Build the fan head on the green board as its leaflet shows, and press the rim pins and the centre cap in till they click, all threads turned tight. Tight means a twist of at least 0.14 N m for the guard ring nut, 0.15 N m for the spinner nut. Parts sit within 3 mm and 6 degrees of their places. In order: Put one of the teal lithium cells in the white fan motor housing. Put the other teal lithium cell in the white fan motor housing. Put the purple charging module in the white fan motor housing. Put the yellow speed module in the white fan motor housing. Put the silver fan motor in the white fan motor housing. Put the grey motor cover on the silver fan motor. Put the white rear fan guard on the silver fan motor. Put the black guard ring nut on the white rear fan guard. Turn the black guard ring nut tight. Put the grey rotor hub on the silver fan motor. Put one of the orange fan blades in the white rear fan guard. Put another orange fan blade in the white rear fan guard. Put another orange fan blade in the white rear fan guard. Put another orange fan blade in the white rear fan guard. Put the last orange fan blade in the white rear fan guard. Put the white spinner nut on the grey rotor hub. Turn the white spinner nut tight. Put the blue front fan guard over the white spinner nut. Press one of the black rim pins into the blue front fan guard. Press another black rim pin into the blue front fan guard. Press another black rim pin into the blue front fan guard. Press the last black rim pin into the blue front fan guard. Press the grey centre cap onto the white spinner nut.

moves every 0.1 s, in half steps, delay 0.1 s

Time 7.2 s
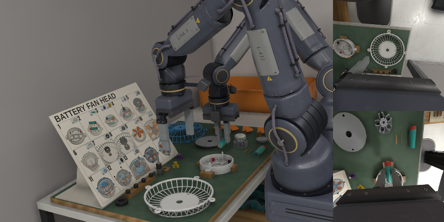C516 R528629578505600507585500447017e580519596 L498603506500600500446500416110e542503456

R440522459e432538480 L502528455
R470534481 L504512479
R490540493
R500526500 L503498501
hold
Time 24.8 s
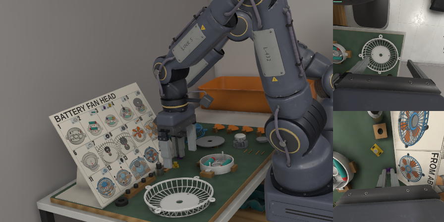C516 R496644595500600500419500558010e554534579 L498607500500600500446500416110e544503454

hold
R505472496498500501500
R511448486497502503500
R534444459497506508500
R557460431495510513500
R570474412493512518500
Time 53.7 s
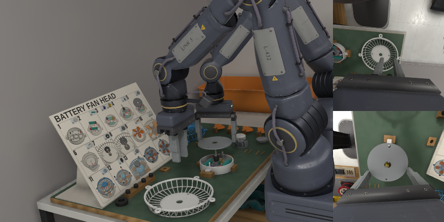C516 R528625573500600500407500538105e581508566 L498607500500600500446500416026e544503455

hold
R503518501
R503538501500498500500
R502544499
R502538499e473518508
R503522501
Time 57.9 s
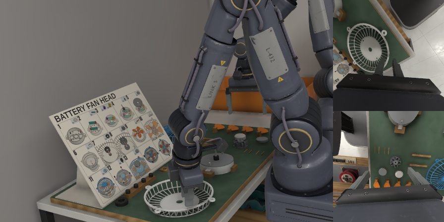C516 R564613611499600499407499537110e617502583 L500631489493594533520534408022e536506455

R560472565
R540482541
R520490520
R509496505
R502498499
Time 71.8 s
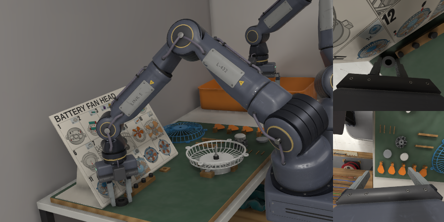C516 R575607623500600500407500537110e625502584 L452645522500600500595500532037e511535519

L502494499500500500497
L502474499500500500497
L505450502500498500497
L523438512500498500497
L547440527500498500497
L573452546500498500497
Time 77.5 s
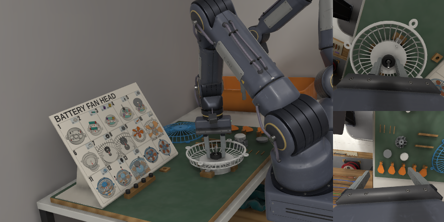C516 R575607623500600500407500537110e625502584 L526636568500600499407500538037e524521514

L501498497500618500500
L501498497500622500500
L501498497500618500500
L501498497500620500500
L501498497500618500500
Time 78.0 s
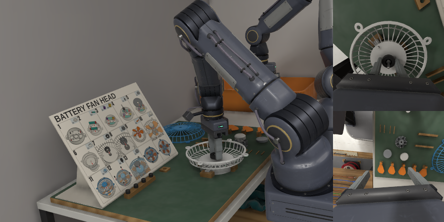C516 R575607623500600500407500537110e625502584 L526636568499600499491501600037e514526511

L501498497500620500500
L501498497500620500500
L501498497500618500500
L501498497502618499500
L501498497500614500500
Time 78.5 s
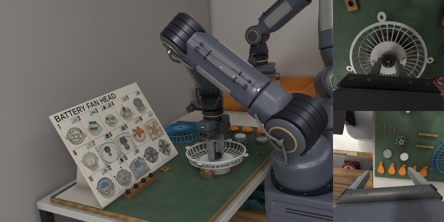C516 R575607623500600500407500537110e625502584 L526637568499600500584501554037e505533507

L501498497500572500500
L501498497500528500500
hold
hold
L501496497500500500510
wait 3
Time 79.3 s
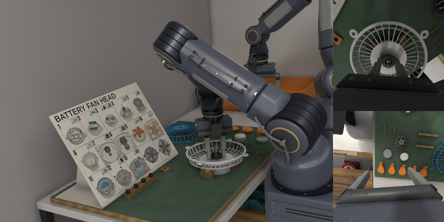C516 R575607623500600500407500537110e625502584 L526637568500600501599500513037e503535506

hold
hold
L500500500500492500500
L502500499500452500500
L501500497500406500500
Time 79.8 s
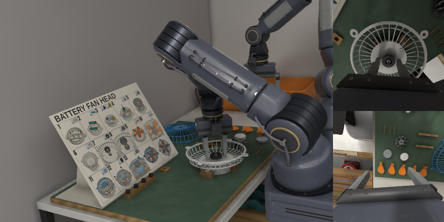C516 R575607623500600500407500537110e625502584 L526636568500600500598500519047e504534507

L501498497500382500500
L502498499500382500500
L502498499500380500500
L501500497500382500500
L499498498500380500500
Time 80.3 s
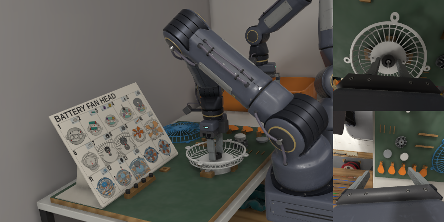C516 R575607623500600500407500537110e625502584 L526636568500600500532501595047e512527510

L499498498500378500500
L502498499500382500500
L502498499500380500500
L501498497500382500500
L501498497500380500500
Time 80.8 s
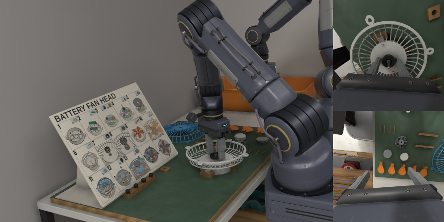C516 R575607623500600500407500537110e625502584 L526636568500600499430501571047e522522513

L501500497498380501500
L500500500500380500500
L499500498500382500500
L501498497500378500500
L501498497500382500500
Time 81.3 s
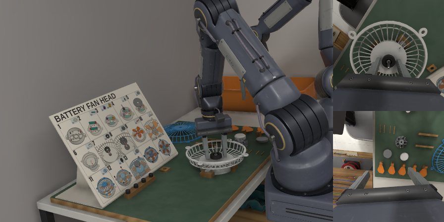C516 R575607623500600500407500537110e625502584 L526636568501600499405500470047e533518518

L501498497500380500500
L501498497500380500500
L501498497500380500500
L501500497500382500500
L501500497500382500500
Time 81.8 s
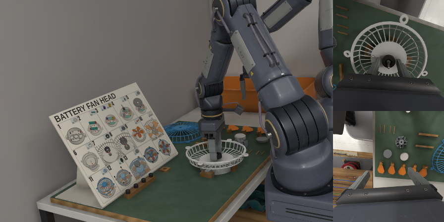C516 R575607623500600500407500537110e625502584 L526636568501600500484500401047e545517523

L501500497500380500500
L501498497500382500500
L500498496500382500500
L501498497500382500500
L501500497500382500500
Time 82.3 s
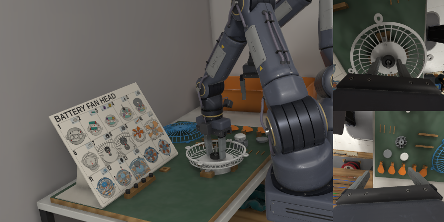C516 R575607623500600500407500537110e625502584 L526636568500600501581500441047e558518528

L501500497501382502500
L500500496500380500500
L501498497500390500497
L499498498500430500497
L499500498500472500497
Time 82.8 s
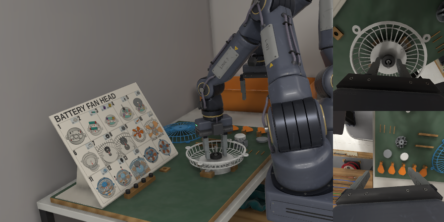C516 R575607623500600500407500537110e625502584 L526636568499600501592500539047e571523533

L501500497500496500497
L501498497500500500497
L501498497
L499498498500502500497
hold
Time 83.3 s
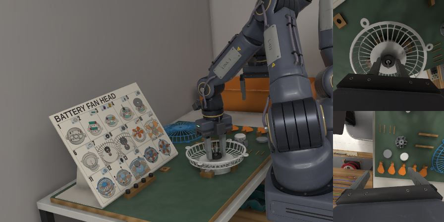C516 R575607623500600500407500537110e625502584 L526636568500600500590500544038e571523533

L501500497501500502497
hold
L501500497500500500497
hold
L501500497500508500497
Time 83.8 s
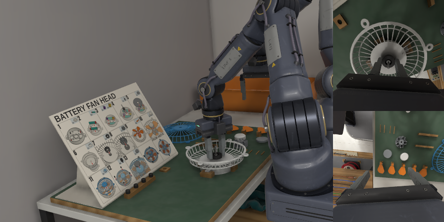C516 R575607623500600500407500537110e625502584 L526636568499600500590501544036e571523533

L501500497500548500497
L501500497500594500497
L501500497500614500497
L501500497500618500497
L501500497500622500497
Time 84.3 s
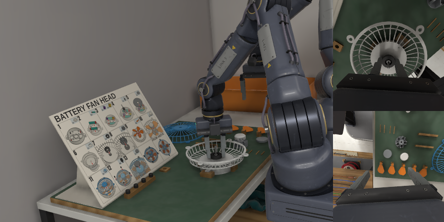C516 R575607623500600500407500537110e625502584 L526636568499600501598501478036e561519529

L501500497500620500497
L501500497500620500497
L501500497500618500497
L501500497500618500497
L501500497500622500497
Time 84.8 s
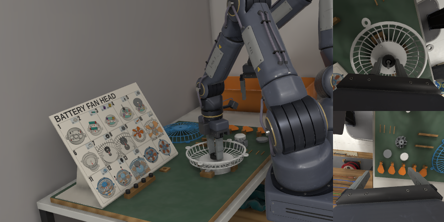C516 R575607623500600500407500537110e625502584 L526636568500600501526500403036e548517524

L501500497500622500500
L501500497499618498497
L501498497499618498497
L501498497500620500500
L501498497500622500500
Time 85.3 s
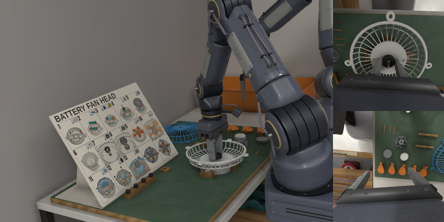C516 R575607623500600500407500537110e625502584 L526637568501600499425500434036e535518519

L501498497500618500497
L501498497500620500497
L501498497500620500497
L501498497500622500497
L501498497500618500497
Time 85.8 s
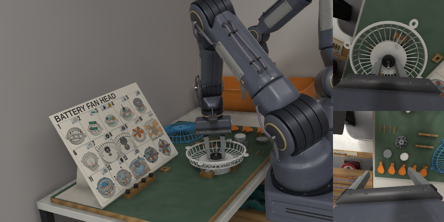C516 R575607623500600500407500537110e625502584 L526637568500600499407500537036e524521514

L501498497500620500497
L501498497500622500497
L501498497500618500497
L501498497500620500500
L501498497500620500497
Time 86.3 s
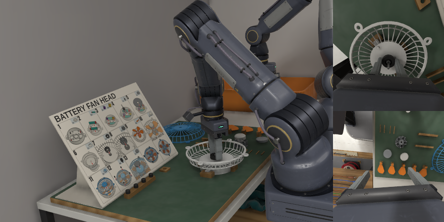C516 R575607623500600500407500537110e625502584 L526637568499600499490501600036e514526511

L501498497500622500500
L501498497500620500500
L501498497500618500497
L501498497500618500497
L501498497500612500497
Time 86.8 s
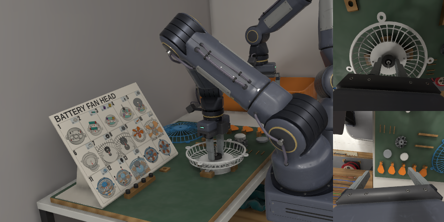C516 R575607623500600500407500537110e625502584 L526637568499600500585501553036e505533507

L501498497500570500497
L501498497500528500497
L501498497500504500497
L501498497500500500497
L501498497500500500511
hold
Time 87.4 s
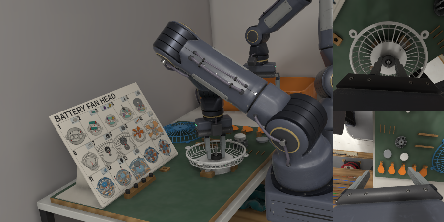C516 R575607623500600500407500537110e625502584 L526637568499600501599501513036e503535506

hold
hold
L501498497500492500500
L501498497500450500500
L502498499500406500500
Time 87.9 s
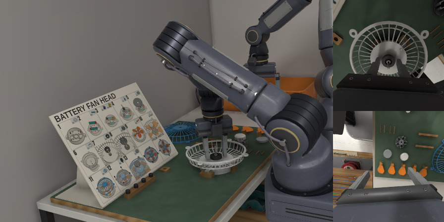C516 R575607623500600500407500537110e625502584 L526637568499600501598501519047e504534507

L502498499500386500500
L502500499500380500500
L501500497500380500500
L499498498500382500500
L499498498500382500500
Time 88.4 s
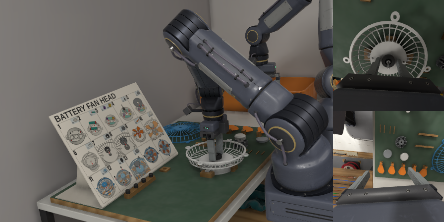C516 R575607623500600500407500537110e625502584 L526637568499600499532501595047e512527510

L502498499500380500500
L502498499501380502500
L501498497501380502500
L501498497500380500500
L501498497500380500500
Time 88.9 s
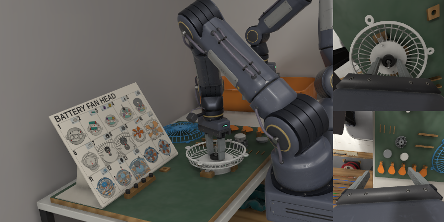C516 R575607623500600500407500537110e625502584 L526637568499600499430500571047e522522514

L499500498500382500500
L500500500500382500500
L501498497500382500500
L501498497500380500500
L501498497500380500500
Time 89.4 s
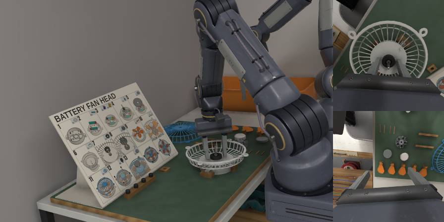C516 R575607623500600500407500537110e625502584 L526637568501600499405500470047e533518518

L499500498500382500500
L501500497500382500500
L501498497500380500500
L501498497500382500500
L501500497500384500500
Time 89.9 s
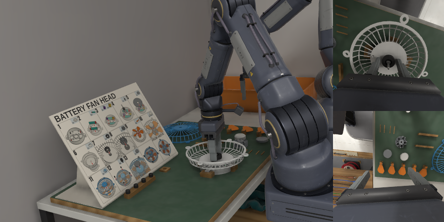C516 R575607623500600500407500537110e625502584 L526637568501600500484500401047e544517523

L501500497501380502500
L501498497501380502500
L501498497500382500500
L501500497500380500500
L501500497500382500500
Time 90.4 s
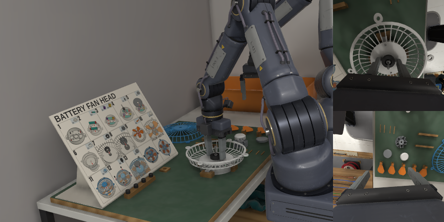C516 R575607623500600500407500537110e625502584 L526637568500600501580500440047e558518528

L501498497500380500500
L501498497500380500500
L501500497500388500497
L501500497500430500497
L499500498500472500497
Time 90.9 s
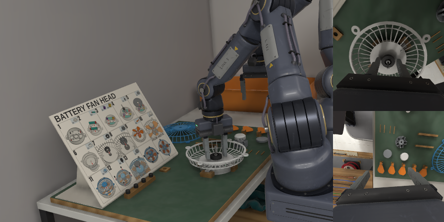C516 R575607623500600500407500537110e625502584 L526637568500600500592500539047e570523533

L501498497500496500497
L500498496501500502497
hold
L501498497500500500497
hold
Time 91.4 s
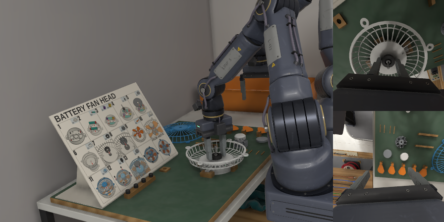C516 R575607623500600500407500537110e625502584 L526637568499600500590501544038e571523533

L499500498500502500497
hold
L501500497500500500497
hold
L501500497500508500497
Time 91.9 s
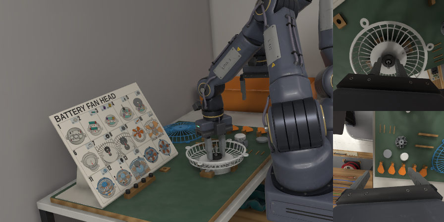C516 R575607623500600500407500537110e625502584 L526637568499600500590501544037e571523533

L501500497500548500497
L501500497500592500497
L501500497502614499497
L501500497502620499497
L502500499500622500497
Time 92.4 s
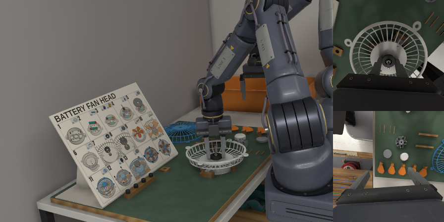C516 R575607623500600500407500537110e625502584 L526637568500600501595500468037e561519529

L502500499500620500497
L502500499500618500497
L502500499500618500497
L502500499499620498497
L504500498501618497500
